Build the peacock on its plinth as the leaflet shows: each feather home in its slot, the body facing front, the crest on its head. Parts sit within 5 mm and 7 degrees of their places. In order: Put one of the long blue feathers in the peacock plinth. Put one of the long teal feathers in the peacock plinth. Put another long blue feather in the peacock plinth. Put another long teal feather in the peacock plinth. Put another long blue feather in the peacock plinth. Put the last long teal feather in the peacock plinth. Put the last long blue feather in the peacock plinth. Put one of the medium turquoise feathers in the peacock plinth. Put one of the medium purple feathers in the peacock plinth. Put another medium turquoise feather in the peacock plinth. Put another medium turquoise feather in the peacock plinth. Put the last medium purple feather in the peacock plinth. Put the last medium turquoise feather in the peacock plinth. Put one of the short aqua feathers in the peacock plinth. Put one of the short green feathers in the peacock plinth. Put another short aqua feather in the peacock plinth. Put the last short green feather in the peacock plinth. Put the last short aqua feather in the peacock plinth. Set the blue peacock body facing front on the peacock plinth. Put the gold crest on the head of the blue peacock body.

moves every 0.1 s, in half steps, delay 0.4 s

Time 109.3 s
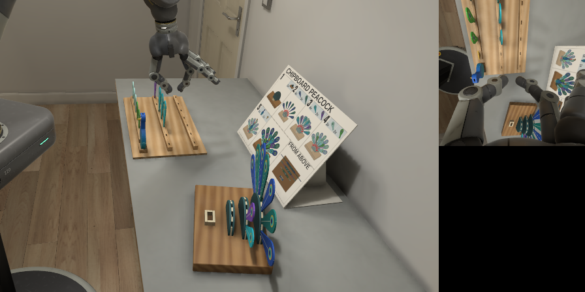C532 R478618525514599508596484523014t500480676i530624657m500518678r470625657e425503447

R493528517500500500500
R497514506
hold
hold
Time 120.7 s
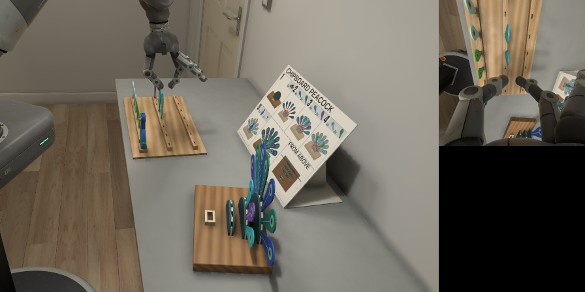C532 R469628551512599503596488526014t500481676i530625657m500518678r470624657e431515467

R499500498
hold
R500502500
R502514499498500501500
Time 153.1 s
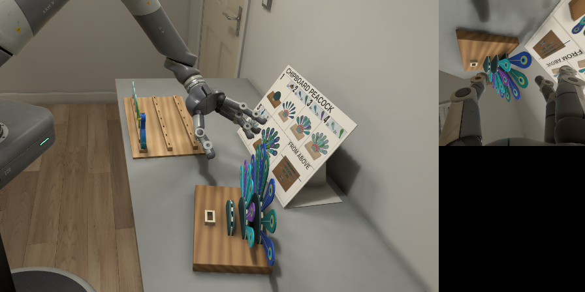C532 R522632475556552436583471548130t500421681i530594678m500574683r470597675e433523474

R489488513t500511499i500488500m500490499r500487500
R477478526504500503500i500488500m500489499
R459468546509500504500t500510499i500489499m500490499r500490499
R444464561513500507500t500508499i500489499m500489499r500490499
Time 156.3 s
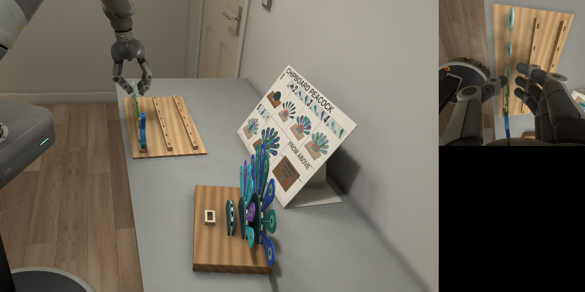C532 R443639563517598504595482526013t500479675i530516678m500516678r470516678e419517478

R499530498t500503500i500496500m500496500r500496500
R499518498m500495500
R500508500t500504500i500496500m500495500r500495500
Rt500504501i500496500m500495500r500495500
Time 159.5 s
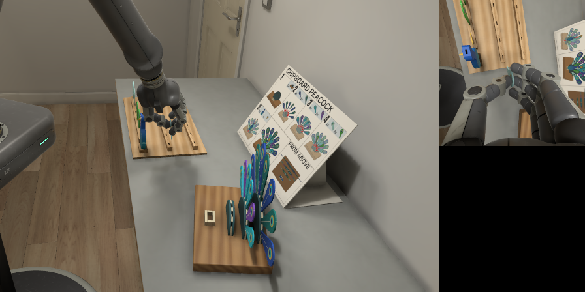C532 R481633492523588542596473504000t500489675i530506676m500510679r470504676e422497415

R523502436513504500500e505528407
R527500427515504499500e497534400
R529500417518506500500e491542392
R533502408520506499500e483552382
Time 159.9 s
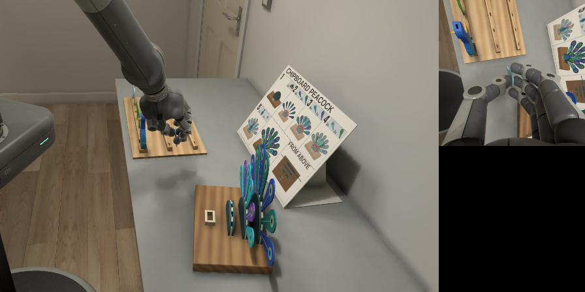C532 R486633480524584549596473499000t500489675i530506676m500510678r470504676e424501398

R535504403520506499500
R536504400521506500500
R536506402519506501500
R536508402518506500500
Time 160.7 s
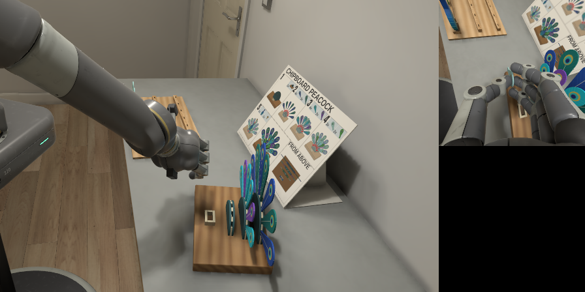C532 R499634443530569566595474484000t500489675i530506676m500510678r470504676e417520358

R543514405513504500500
R543518410512504501500t500506498m500489496
R543520419511504499500
R539520432509504500500
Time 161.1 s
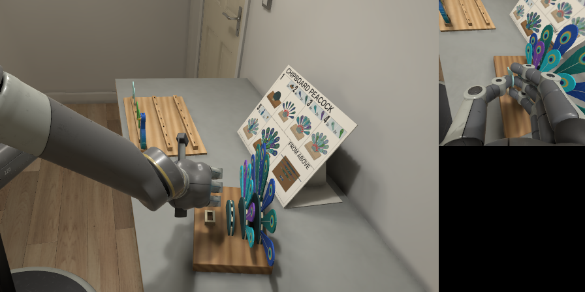C532 R509636418533559574594476477000t500489675i530506676m500510678r470504676e410537342

R533520451
R525518475502502499500
R516512492
R508506498
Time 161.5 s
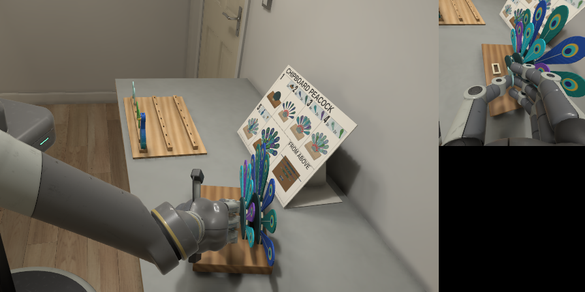C532 R518640400535552578594479472000t500489675i530506676m500510679r470504676e412549336

hold
hold
hold
R498500501
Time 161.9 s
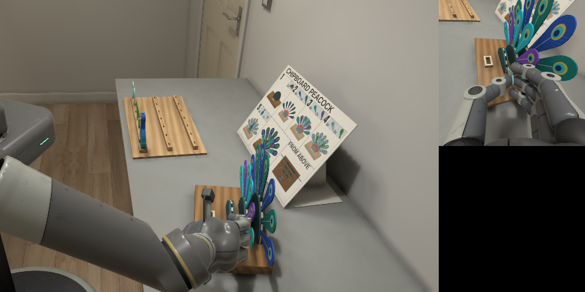C532 R522643396536551578593479471000t500489675i530506676m500510679r470504676e415553335

R498502505
R498502510
R499504512
R500506509
R500506509
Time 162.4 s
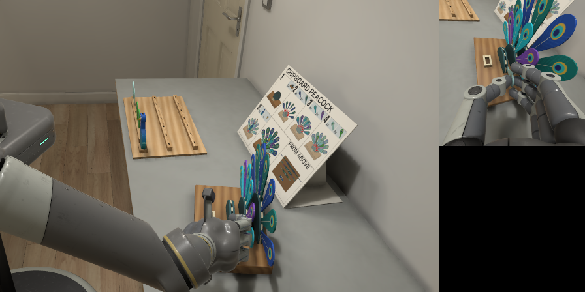C532 R522643396536551578593478471000t500489675i530506676m500510679r470504676e415553335

R500506509
R500504509499498503500
R501504506
R504502503499502498500
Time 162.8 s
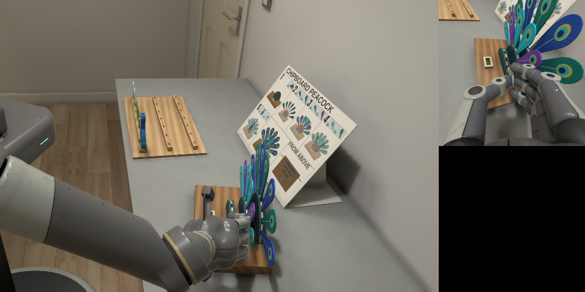C532 R522644399536551578593478471000t500489675i530506676m500510679r470504676e416553335

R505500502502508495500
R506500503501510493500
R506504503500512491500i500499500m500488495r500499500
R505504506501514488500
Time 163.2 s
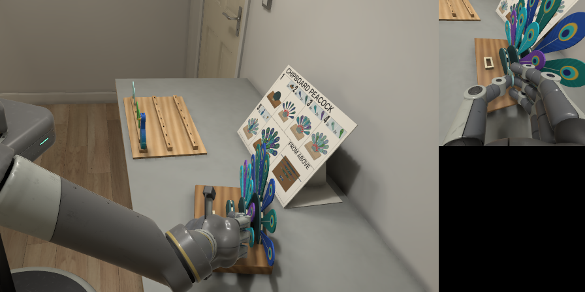C532 R522645400535552578594479472000t500489675i530506676m500510679r470504676e417554336

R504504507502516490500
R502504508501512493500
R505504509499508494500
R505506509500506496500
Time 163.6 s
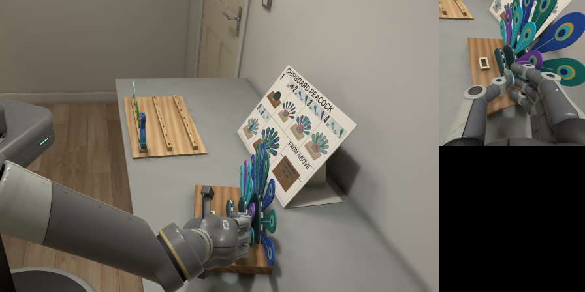C532 R524645401544549575590474465000t500489675i530505676m500511679r470504676e412557333

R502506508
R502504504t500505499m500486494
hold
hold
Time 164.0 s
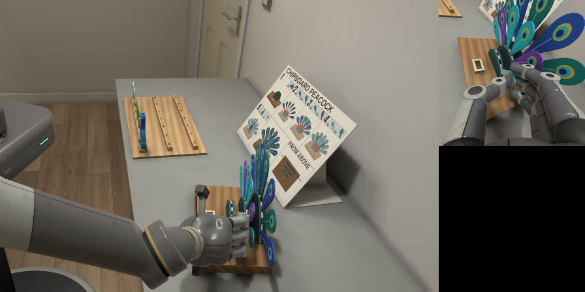C532 R525646403552547571585469458000t500489675i530505676m500511679r470503676e409561331

R499500503t500503499m500490496
Rt500501500m500497499
R499502503t500499500i500501500m500501500r500501500
R498502501t500497500i500503500m500502500r500503500
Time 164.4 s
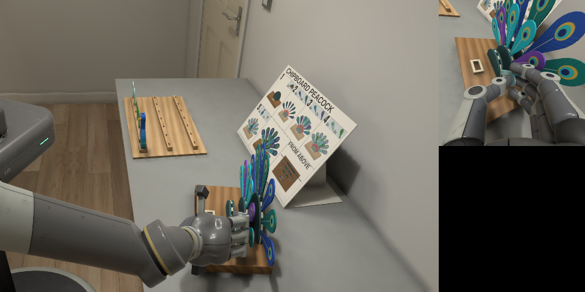C532 R525647403553546571585469457000t500489675i530505676m500512680r470503676e409561331

R496500502t500495500i500504500m500502499r500504500
R497498499t500494500i500506500m500504499r500506500
R499492489t500493500i500508501m500504498r500509501
R499484480t500496501i500507502m500502499r500509502
R489470488498500501500t500498500
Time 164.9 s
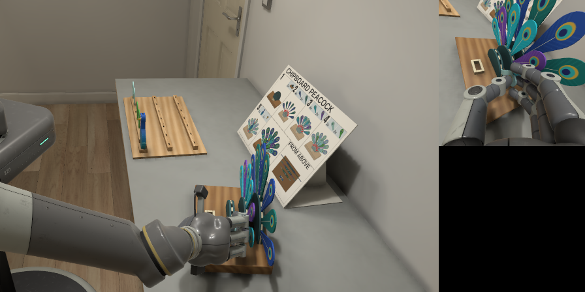C532 R524647403553546571585469457003t500488675i530506676m500514680r470504676e408561330

R476456506496498500500t500498500i500504501r500505501
R464446535492496502500
R457442556488496504500
R455446573486494503500
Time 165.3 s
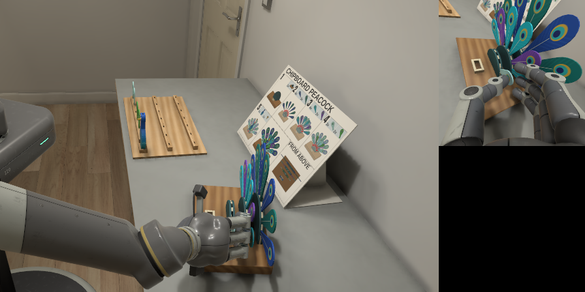C532 R523643401553547571585469457012t500482676i530514677m500517679r470514678e406558331

R452452581486492503500i500501500
R453460583484492504500
R453466586482492505500
R453470590482492505500
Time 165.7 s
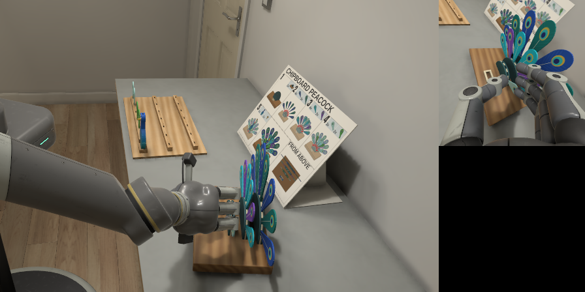C532 R514631412550554568586467462013t500480676i530517678m500517679r470517678e402540337

R455474591480492504500
R454478592480490504500
R453482595479490507500
R452486593479490507500
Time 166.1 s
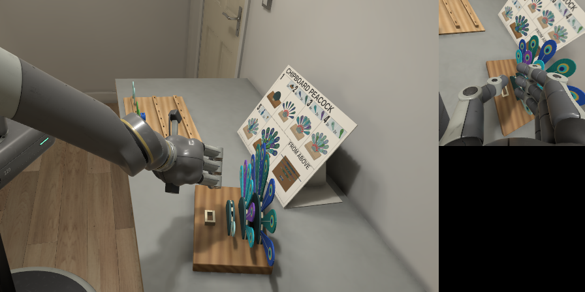C532 R504624431545564563589465472014t500480676i530518678m500517679r470517678e402521351

R452490593478490505500
R454492592478490505500
R455494591478490505500
R462498579481492503500
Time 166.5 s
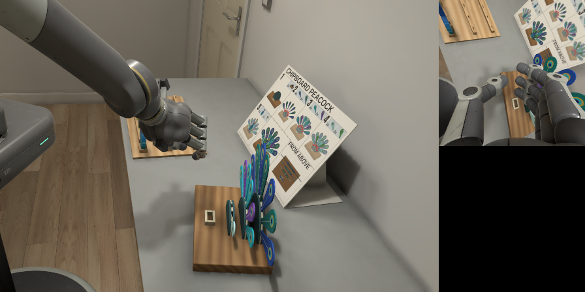C532 R494620449539574555592465482014t500480676i530518678m500517679r470517678e403507369

R470500563486492503500
R474500554488494504500e491492564
R476502549488494504500e496496545
R478504543490494503500e500498534
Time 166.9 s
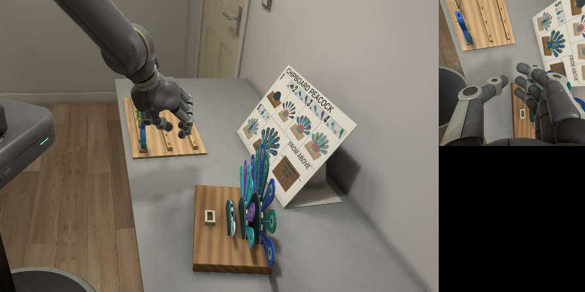C532 R483619471532585542594466496014t500480676i530518678m500517679r470517678e400491406

R480502540492496502500e504500525
R480502540492496502500e508502519
R480504540489496501500e513502516
R479506542489496501500e520504512
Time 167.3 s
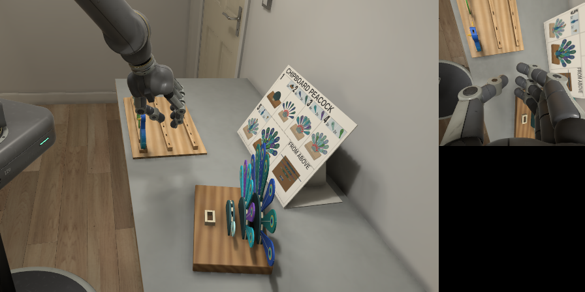C532 R478620482528589536595469503014t500480676i530518678m500517679r470517678e398490418

R479506545490496503500e526506511
R477508546490496503500e530508514
R475508551488496502500e538510516
R469512561486494503500e554516521
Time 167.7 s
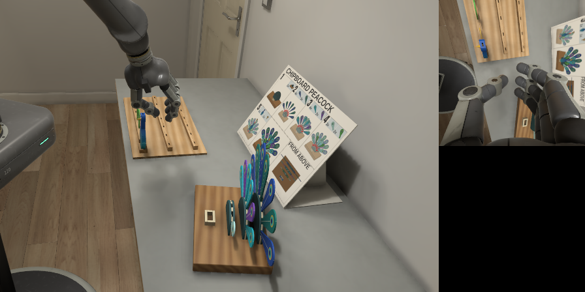C532 R473621491526592530595470508014t500480676i530518678m500517679r470517678e401490421

R464518573486494503500e571524528
R462522579486494503500e582532536
R461522581486494503500e578538549
R460526580486494503500e564540566
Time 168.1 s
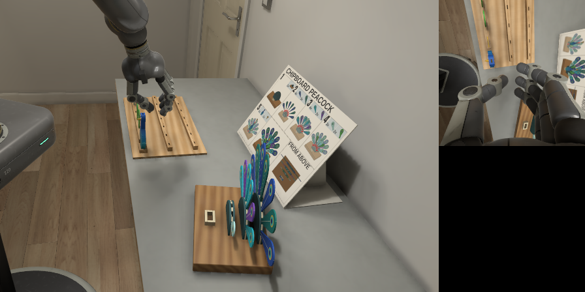C532 R467623503523595522595474514014t500480676i530518678m500517679r470517678e410493425

R459534580486494503500e553542579
R461538577489494501500e542544580
R468538564491496500500
R476534544494498501500
